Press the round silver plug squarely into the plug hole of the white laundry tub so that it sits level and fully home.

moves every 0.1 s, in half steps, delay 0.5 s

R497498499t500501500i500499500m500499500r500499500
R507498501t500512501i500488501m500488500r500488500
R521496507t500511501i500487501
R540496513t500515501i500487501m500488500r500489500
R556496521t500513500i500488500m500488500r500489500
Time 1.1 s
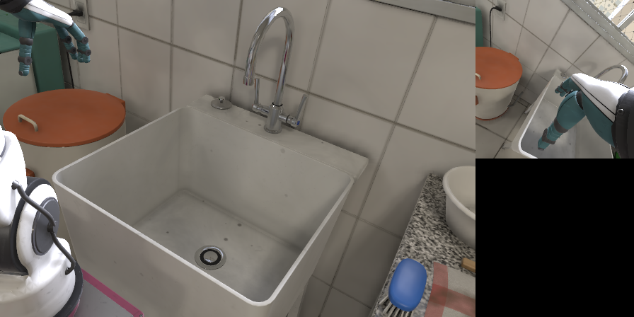C534 R419579442500600500554500584096t515488623i521606624m504606625r487607622e431491332

R573500528t500513500i500488500m500488500r500488500
R587502535t500512500i500490500m500488500r500488500
R592506541t500512500i500489500m500488500r500488500
R593508547t500510500i500488500m500488500r500488500
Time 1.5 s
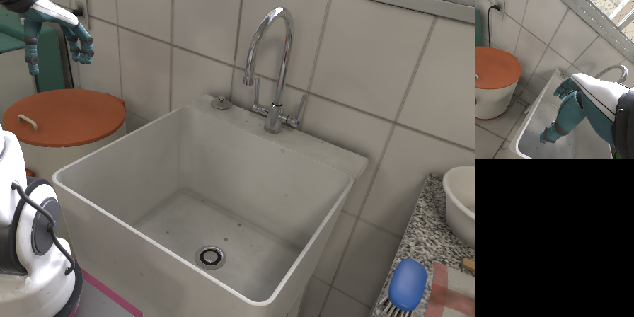C534 R423579443500600500554500584081t515498624i521594625m504596625r488596622e432490332

R589514552t500509500i500495500m500493500r500493500
R585518553t500502500i500495500m500495500r500495500
R583522559t500502500m500497500r500497500
R578526561i500496499
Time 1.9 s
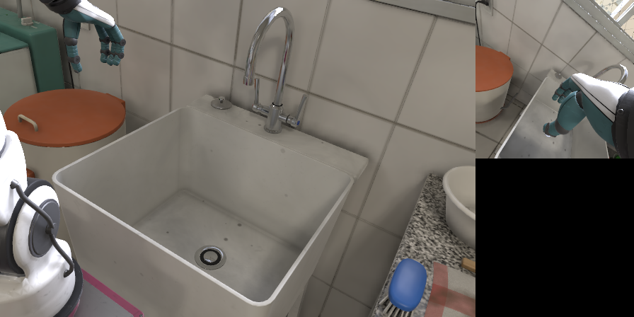C534 R440579449499600500554501584053t515513624i521580626m504582625r488582622e432490336

R571530565t500508498i500494498m500497499
R568536569t500502500i500500499m500499500
R562538570502508499500i500502501
R557540572503518501500t500497501
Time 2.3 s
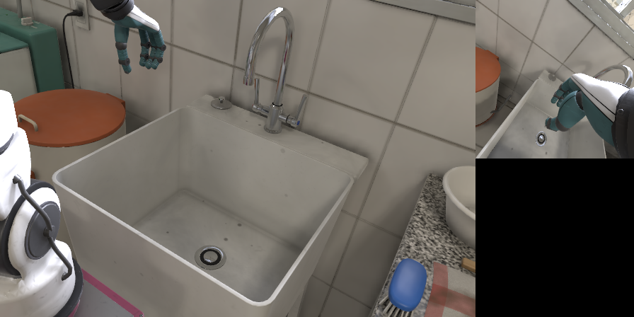C534 R459583461499600499554501584035t515522625i521572626m504572625r488573622e435489349

R552542572505528502500
R549546576505534502500
R541544573505534502500
R534542568505534502500
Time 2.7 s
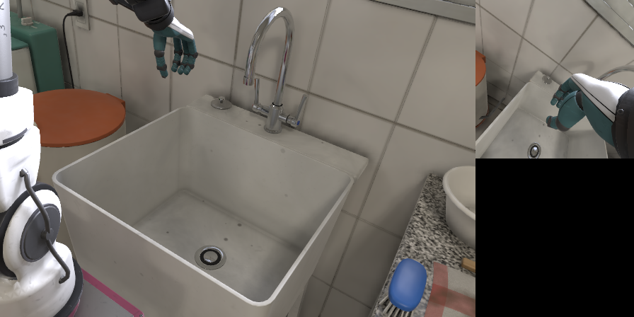C534 R475591475499600499554501584027t515526624i521568624m504569625r488571622e440491368

R531540565505536502500
R529538562504536500500
R525536559505538502500
R523534554505536502500
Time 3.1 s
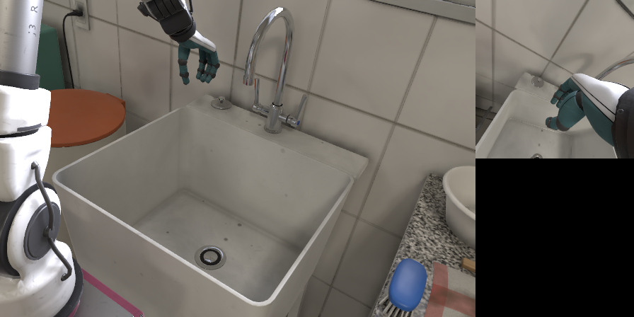C534 R487601492498600502571500571031t515524624i521570626m504570625r488571622e444497389

R523534554504536503500
R520532553504536503500
R517528547505534502500
R513524538504528500500
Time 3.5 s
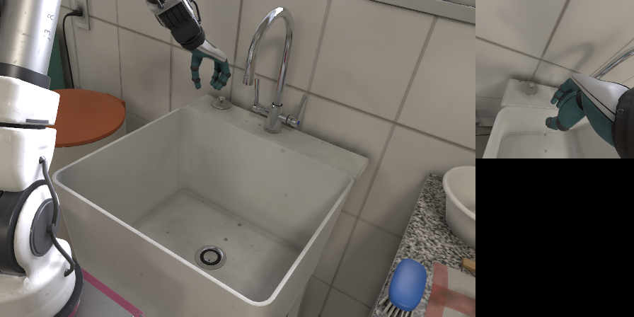C534 R494610506497600506587500550031t515524624i521570626m504570625r488571622e442508408

R510518529503522501500
R508512521503516501500
R505504511503510501500
R502502504
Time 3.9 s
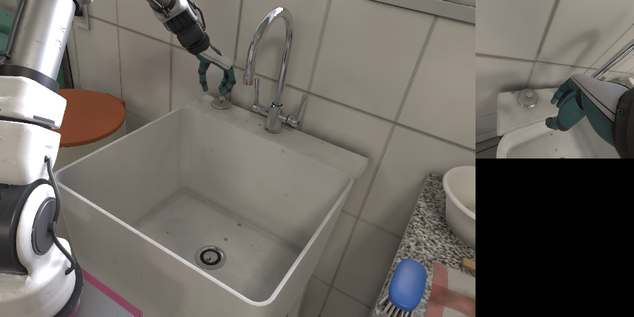C534 R499618517497600509597501525031t515524624i521570626m504570625r488571622e441520423

hold
hold
hold
hold
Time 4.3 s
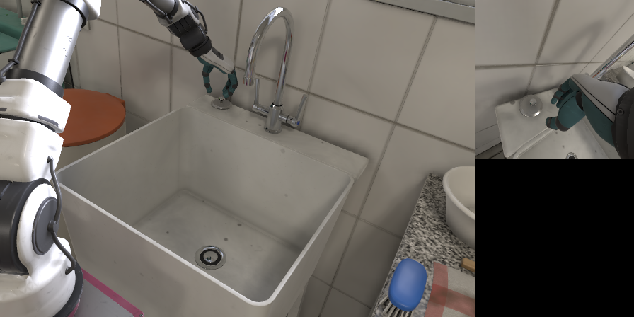C534 R501622523497599512600501510031t515524624i521570626m504570625r488571622e441529431

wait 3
R499494498
R498492496
hold
hold
R500498500
R504504507
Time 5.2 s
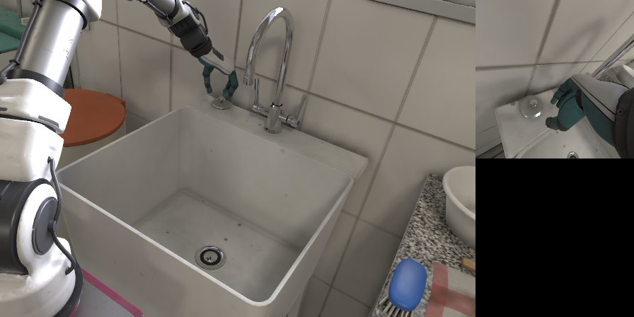C534 R502622524497599512600502509031t515524624i521570626m504570625r488571622e441530432

R507514514
R513524525
R514530533
R513530534
R508528529
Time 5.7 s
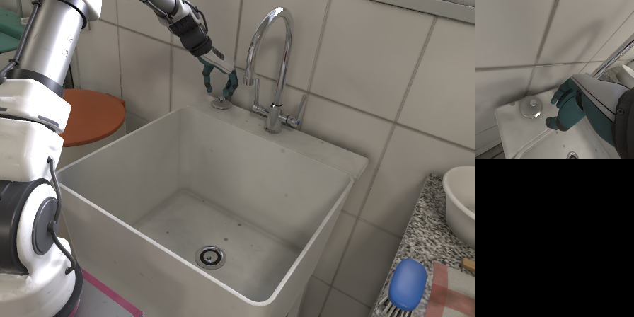C534 R502622524497599512600502509031t515524624i521570626m504570625r488571622e441529432

R502524526
R498520519
R499514512
R499508507
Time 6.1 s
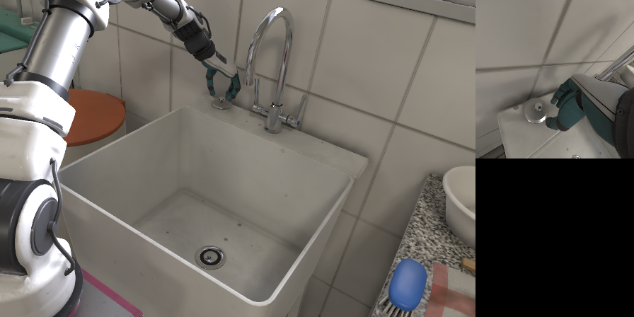C534 R504627529497599512600502509031t515524624i521570626m504570625r488571622e444536437

R499502503
hold
hold
hold
